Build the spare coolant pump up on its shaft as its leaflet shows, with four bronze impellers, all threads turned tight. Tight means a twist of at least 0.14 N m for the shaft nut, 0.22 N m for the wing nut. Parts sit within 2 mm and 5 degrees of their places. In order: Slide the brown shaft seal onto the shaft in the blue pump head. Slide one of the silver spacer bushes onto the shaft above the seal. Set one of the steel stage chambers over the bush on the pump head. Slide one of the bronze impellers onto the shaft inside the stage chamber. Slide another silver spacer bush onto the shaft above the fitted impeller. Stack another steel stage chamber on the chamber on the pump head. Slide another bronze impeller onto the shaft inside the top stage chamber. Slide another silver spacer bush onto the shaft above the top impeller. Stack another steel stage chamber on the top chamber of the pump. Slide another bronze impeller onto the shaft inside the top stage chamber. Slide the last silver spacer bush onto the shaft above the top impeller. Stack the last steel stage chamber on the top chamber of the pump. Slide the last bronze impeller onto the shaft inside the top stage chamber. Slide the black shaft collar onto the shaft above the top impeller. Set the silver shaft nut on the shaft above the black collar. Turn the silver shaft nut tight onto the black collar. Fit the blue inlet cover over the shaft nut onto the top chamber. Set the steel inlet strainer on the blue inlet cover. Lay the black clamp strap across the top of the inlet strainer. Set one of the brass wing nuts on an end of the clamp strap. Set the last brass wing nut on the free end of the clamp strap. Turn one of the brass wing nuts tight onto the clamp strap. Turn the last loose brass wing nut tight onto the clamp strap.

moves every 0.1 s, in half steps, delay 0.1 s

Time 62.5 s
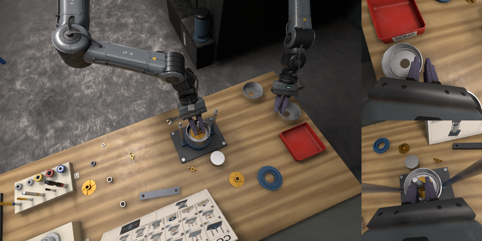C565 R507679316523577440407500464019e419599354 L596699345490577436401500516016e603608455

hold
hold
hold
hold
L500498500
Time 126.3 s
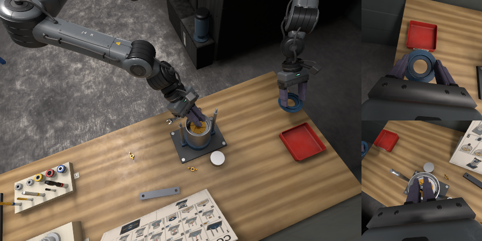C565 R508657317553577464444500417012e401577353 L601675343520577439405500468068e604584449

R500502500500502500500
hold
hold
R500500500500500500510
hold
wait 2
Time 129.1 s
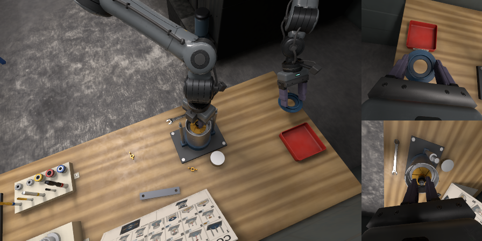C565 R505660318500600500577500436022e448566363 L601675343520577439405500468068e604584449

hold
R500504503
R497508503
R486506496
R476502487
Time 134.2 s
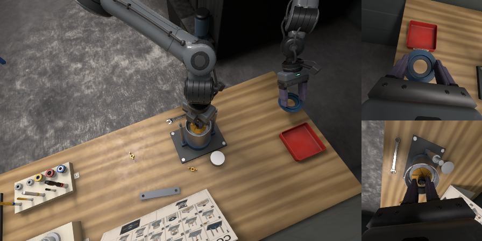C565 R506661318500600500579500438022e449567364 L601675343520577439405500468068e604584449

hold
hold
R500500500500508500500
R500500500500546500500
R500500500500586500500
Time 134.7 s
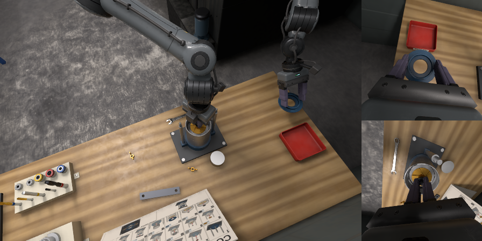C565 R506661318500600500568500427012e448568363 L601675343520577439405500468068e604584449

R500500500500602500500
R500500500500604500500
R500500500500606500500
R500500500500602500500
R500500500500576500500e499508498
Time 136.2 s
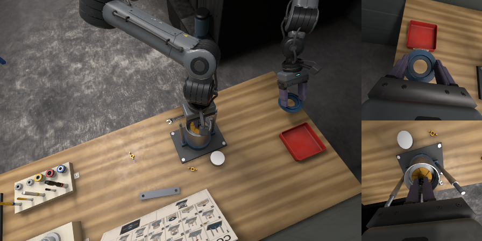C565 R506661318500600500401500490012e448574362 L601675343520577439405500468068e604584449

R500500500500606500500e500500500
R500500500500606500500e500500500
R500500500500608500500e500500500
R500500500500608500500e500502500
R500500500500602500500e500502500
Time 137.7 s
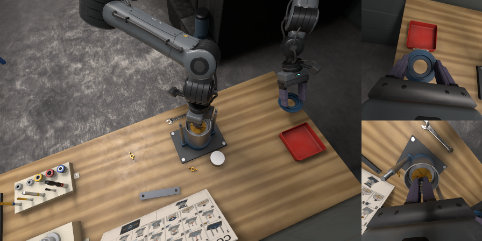C565 R505661318500600500554500584012e448574362 L601675343520577439405500468068e604584449

R500500500500606500500e500500500
R500500500500608500500
R500500500500606500500
R500500500500600500500e497514497
R500500500500562500500
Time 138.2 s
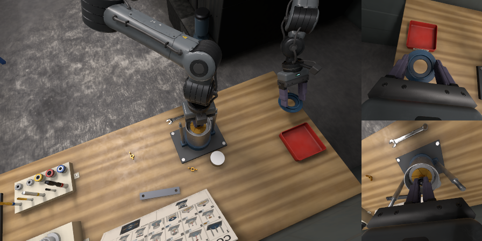C565 R506661318500600500600500510012e448576361 L601675343520577439405500468068e604584449

hold
hold
R500500500500500500500
R500500500500500500510
hold
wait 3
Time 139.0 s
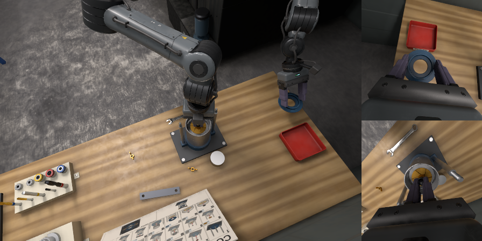C565 R506661318500600500600500492017e448577361 L601675343520577439405500468068e604584449

hold
R500500500500492500500
R502500499500452500500
R502500499500408500500
R500500500500390500500
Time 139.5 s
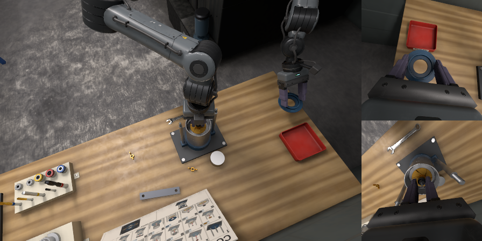C565 R506661318500600500599500517022e448576362 L601675343520577439405500468068e604584449

R500500500500386500500e494472502
R500498500500386500500
R500500500500386500500
R500500500500386500500
R500500500500386500500e498492501
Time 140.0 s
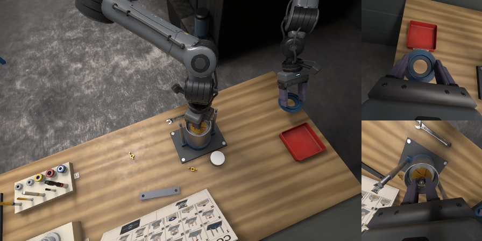C565 R505661318500600500530500595022e448569363 L601675343520577439405500468068e604584449

R500500500500388500500e503502500
R502500499500386500500e500502500
R502498499500386500500e500502500
R500500500500386500500e499504498
R500500500500386500500e500500500
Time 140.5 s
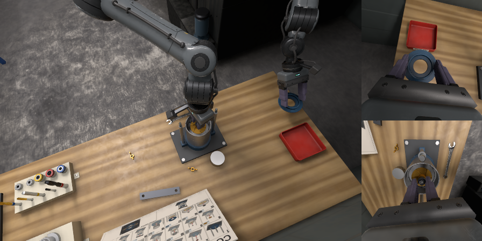C565 R506661318500600500430500571022e448569363 L601675343520577439405500468068e604584449

R500500500500386500500e500500500
R500500500500386500500e500500500
R500500500500386500500e500500500
R502500499500384500500e501498502
R502500499500386500500e501498502
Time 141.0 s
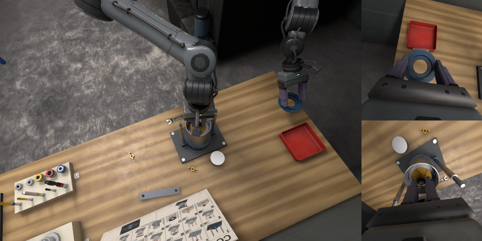C565 R505661318500600500402500482022e448569363 L601675343520577439405500468068e604584449

R500500500500386500500e500500500
R500500500500386500500e496500498
R500500500500386500500e497498500
R500500500500386500500e497498500
R500500500500386500500e500500500
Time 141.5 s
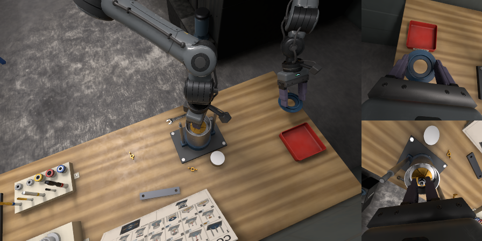C565 R505662318500600500481500402022e448569363 L601675343520577439405500468068e604584449

R500498500500392500500e499502498
R500500500500434500500
R500500500500478500500
R500500500500496500500
hold
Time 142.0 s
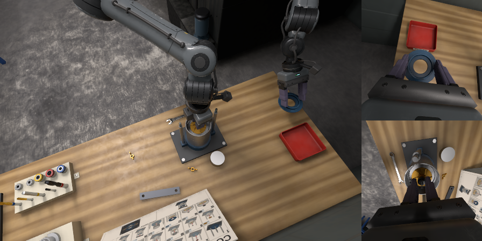C565 R505661318500600500543500410022e448569363 L601675343520577439405500468068e604584449

R502500499500500500478
hold
R500500500
hold
hold
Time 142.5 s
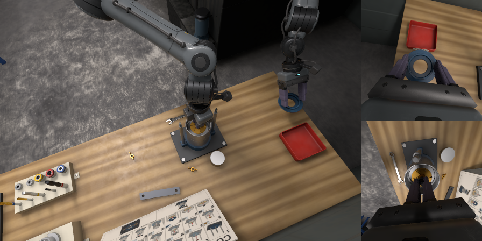C565 R506661318500600500543500410013e448569363 L601675343520577439405500468068e604584449

hold
R500500500500508500500
R500500500500546500500
R500500500500586500500
R500500500500602500500
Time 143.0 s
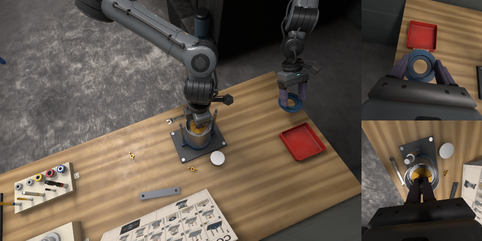C565 R506661318500600500510500401012e448571362 L601675343520577439405500468068e604584449

R500500500500600500500
R500500500500576500500
R500500500500550500500
R500500500500536500500e497496500
R500500500500534500500
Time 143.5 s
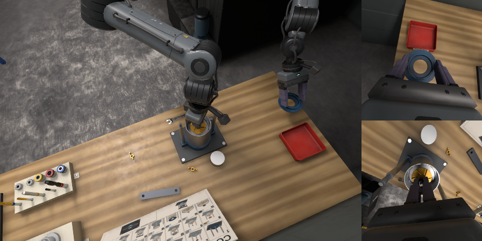C565 R506661318500600500448500415012e448575362 L601675343520577439405500468068e604584449

R500500500500534500500
R500500500500536500500
R500500500500536500500e497494500
R500500500500534500500
R500500500500534500500
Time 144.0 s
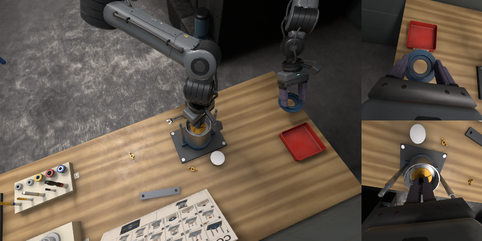C565 R506662318500600500425500434012e448575362 L601675343520577439405500468068e604584449

R500500500500536500500
R500500500500536500500e497494500
R500500500500534500500
R500500500500534500500
R500500500500536500500
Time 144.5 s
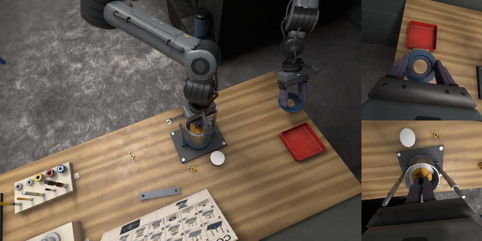C565 R506662318499600500406499465012e448575362 L601675343520577439405500468068e604584449

R500500500500536500500e496498498
R500500500500536500500
R500500500500534500500
R500500500500540500500e497494500
R500500500502566499500e493492498
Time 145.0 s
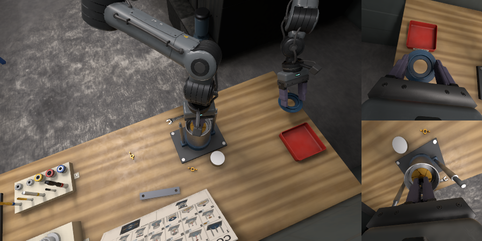C565 R506662318499600500400499500012e448575362 L601675343520577439405500468068e604584449

R500500500500592500500e496498498
R500500500500604500500e496500498
R500500500500602500500e497496500
R500500500500576500500
R500500500500550500500
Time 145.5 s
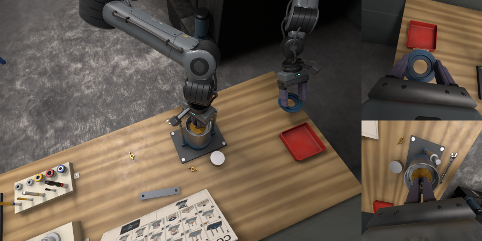C565 R505662318500600500434500575012e448574362 L601675343520577439405500468068e604584449

R500500500500538500500e500498500
R500500500500536500500
R500500500500536500500
R500500500500536500500
R500500500500536500500e497494500
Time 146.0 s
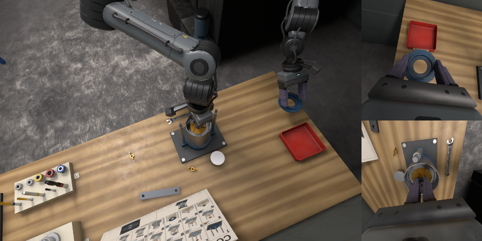C565 R505662318500600500463500593012e448575361 L601675343520577439405500468068e604584449

R500500500500536500500
R500500500500536500500
R500500500500536500500
R500500500500536500500e497494500
R500500500500542500500
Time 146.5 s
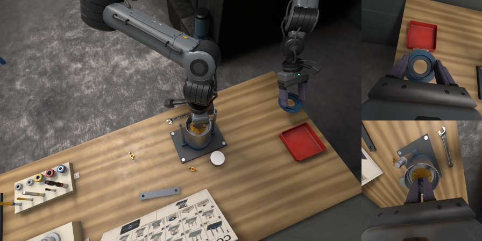C565 R505662318500600500496500600012e448575361 L601675343520577439405500468068e604584449

R500500500500566500500e500500500
R500500500500500500500e500500500
hold
hold
hold
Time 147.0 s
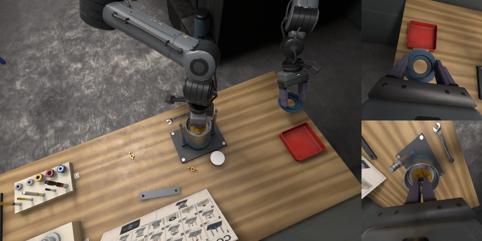C565 R505662318500600500505500600012e448575361 L601675343520577439405500468068e604584449

hold
R500500500500506500500
R500500500500542500500e500500500
R500500500500580500500e500498500
R500500500500598500500e500498500
R500500500500602500500e500500500
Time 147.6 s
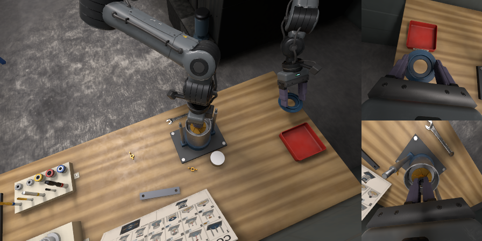C565 R505662318500600500543500590012e448574361 L601675343520577439405500468068e604584449

R500500500500602500500e500500500
R500500500500596500500
R502500499500574500500
R500500497500548500500
R500500500500536500500
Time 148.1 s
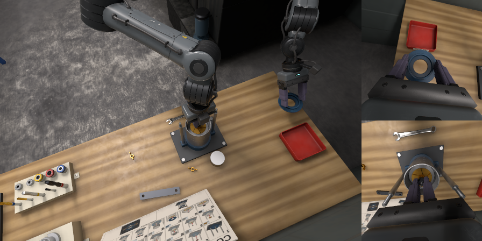C565 R506662318500600500595500531014e448577361 L601675343520577439405500468068e604584449

R500500500500534500500
R500500500500534500500
R500500500500530500500
R500500500500518500500
hold
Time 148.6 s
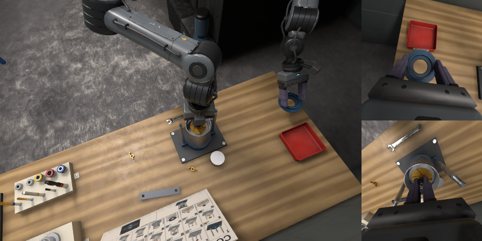C565 R506662318500600500600500503013e448578361 L601675343520577439405500468068e604584449

hold
R499500498500498500510
Re497490500
hold
hold
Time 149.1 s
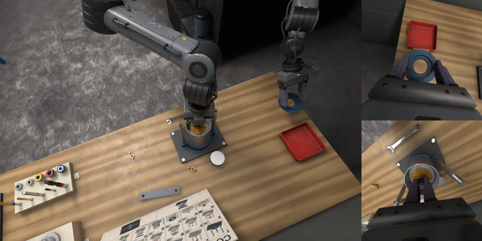C565 R505662318500600500600500501022e448578361 L601675343520577439405500468068e604584449

R502498499500494500500
R503498500500462500500
R501500502500428500500
R500500500500412500500
R500498500500410500500
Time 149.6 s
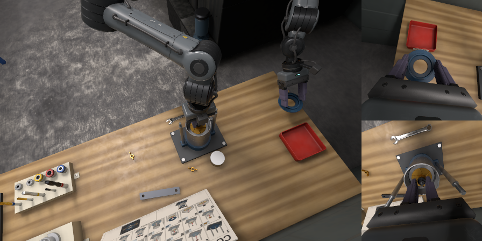C565 R505662318500600500589500545022e448575361 L601675343520577439405500468068e604584449

R500498500500410500500
R500500500500416500500e501478504
R500500500500446500500
hold
hold
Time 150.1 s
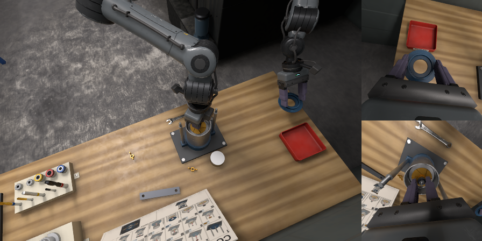C565 R505661318500600500549500587022e448571362 L601675343520577439405500468068e604584449

hold
R502500499500500500478
hold
hold
hold
hold
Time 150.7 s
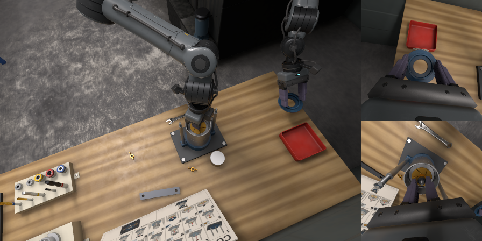C565 R506661318500600500549500587013e448571362 L601675343520577439405500468068e604584449

hold
R500500500500516500500
R500500500500544500500
R500500500500562500500
R500500500500570500500
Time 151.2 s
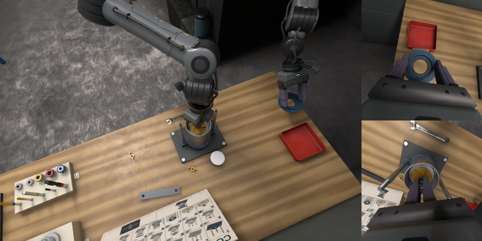C565 R506661318500600500571500570013e448573362 L601675343520577439405500468068e604584449

R500500500500556500500
R500500500500526500500
R500500500500508500500
hold
hold
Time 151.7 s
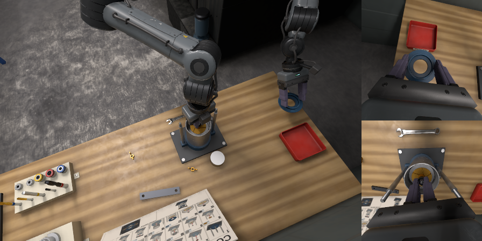C565 R506661318500600500586500551014e448575362 L601675343520577439405500468068e604584449

R500500500500500500510
R500500500500500500508
hold
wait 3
R500492500 L496498498
R500480500 L490496495
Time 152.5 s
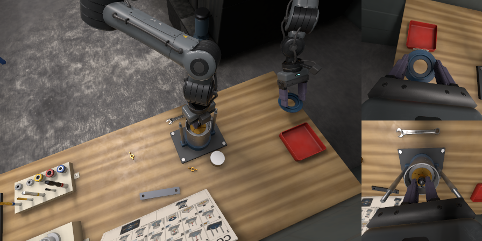C565 R505661318500600500586500550022e448575361 L601675343520577439405500468068e604584449

R500468500497500497500e485472497 L478490487
R498458501496498495500e471454496 L463486479
R488464505492490491500e439452487 L447482472
R479480510486480480500 L436478465500502500500
R468496514478464474500 L429476463
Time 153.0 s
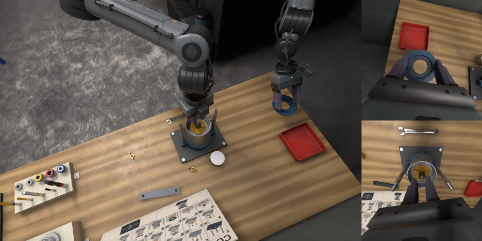C565 R503653320509599494582496557022e434565358 L589671336520576439405500469068e600582441

R459506517468442469500 L428476462
R453510516461426470500 L428474462
R446510514454414476500 L428474462e461486449
R441512508450408485500 L429476460500502500500e459486449
R436512502449408493500 L431476462
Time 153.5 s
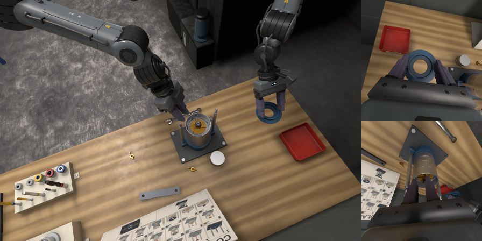C565 R489655323543587477524513596022e392566356 L569665325519577439405500470068e591580427

R430514494448410500500 L432476463
R420518487444412506500 L432476463
R412520483444412508500e415512539 L429476463500502500500
R407520480445414513500 L426476463
R403522475445416513500 L426474463
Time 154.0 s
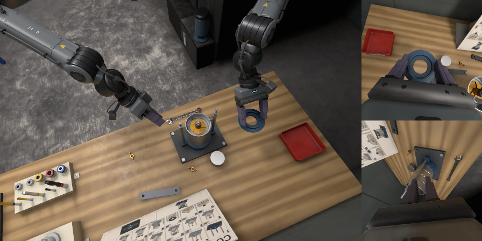C565 R467659319559578478449557565022e367570366 L550658315519577439404500471068e578578415

R400524475446420514500e434536540 L426476463
R400524475449424514500e437550540 L425476464
R400526475452426515500e449550536 L423478471
R401524474454430513500e462540530 L421478475
R399524474454430511500e471532525 L419478482
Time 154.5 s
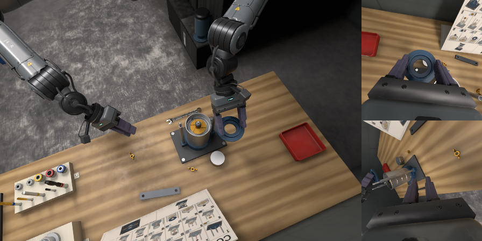C565 R439666312563576486422561485022e351582376 L529652306519577439404500471068e560577404

R399524474454430511500e482520516 L420480492
R401524474455432509500e494512505 L424484510500498500500
R401526474456434506500e500508500 L433488523
R401526474456436506500e505506493 L450498534500498500500
R401524474457436505500e514508483 L467504539
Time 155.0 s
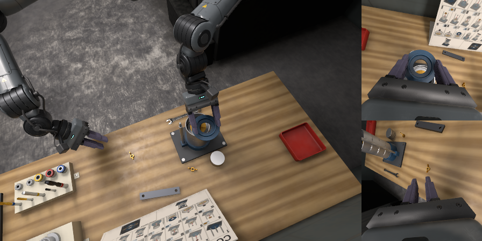C565 R414672305564576493446539426022e349585378 L511649308519577439405500470068e549576400

R406524473459436504500e526512475 L480506533
R413522475460442503500e529512473 L490506525500498500500
R426518481467452502500 L495506515
R442514484474462501500 L498508507
R461512488483474501500 L501508502
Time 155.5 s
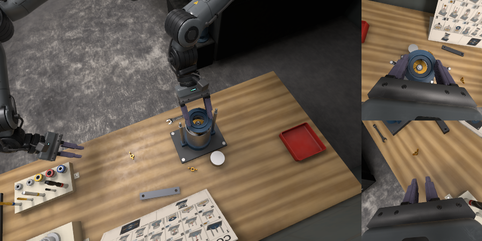C565 R391678299565576500493507401022e356588372 L506651315520577439405500468068e549576400

R479506494490486501500 L500504500
R493502498496494501500
R497500500 L500500500
hold
hold
L500506500
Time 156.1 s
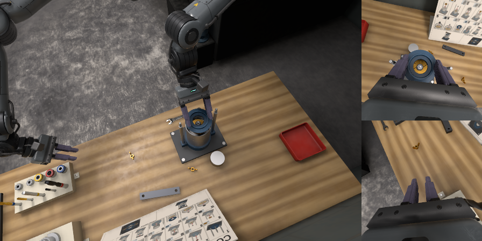C565 R386679297564577502503500400022e359589370 L507651316520577439405500468068e549577400

L500516500
L500522500
L500524500
L500520500
L500514500
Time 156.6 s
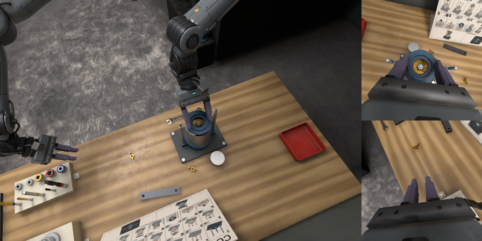C565 R386679297564577502502500400022e359589370 L507656316520577439405500468068e549579400

L500510500
L500508500
hold
hold
hold
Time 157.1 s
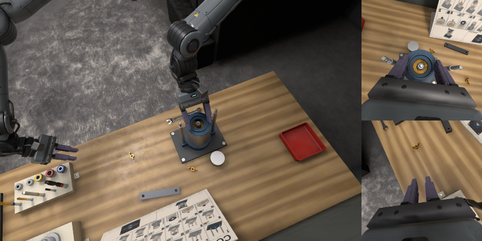C565 R386679297564577502502500400022e359589370 L506659316520577439405500468068e548581400

L502500499499500498510
hold
L500500500500500500500
hold
hold
L500500500
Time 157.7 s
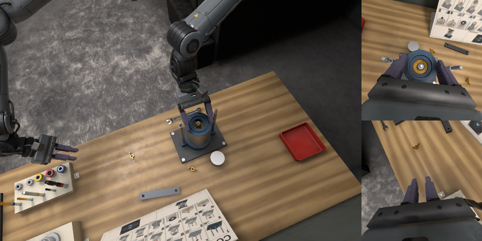C565 R386679297564577502502500400022e359589370 L507659315520577439405500468078e548581400

L498496504
L496486511
L492472525
L485458541e507468505
L477456556e502460506
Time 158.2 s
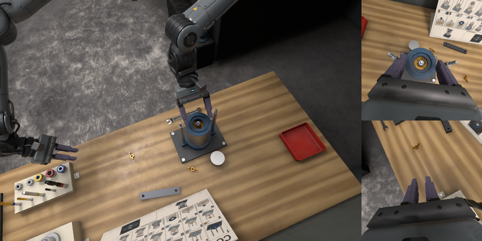C565 R386679297564577502502500400022e359589370 L505654320520576439405500468078e549579400

L470466573e492446506
L470478576e480436507
L476486568e471432509
L483492551e474444509
L489494533e480462507
